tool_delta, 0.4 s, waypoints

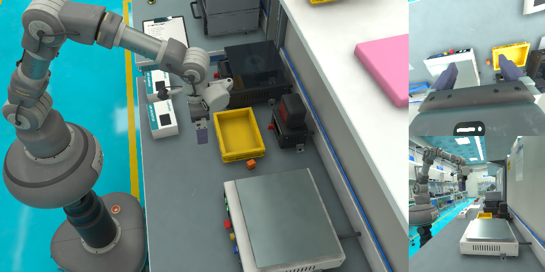R -53 796 669, 0 100 0, -16 0 99, 94. Camera 1141, -4 78 62, 100 5 0

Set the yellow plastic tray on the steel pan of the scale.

R493518516500494500492
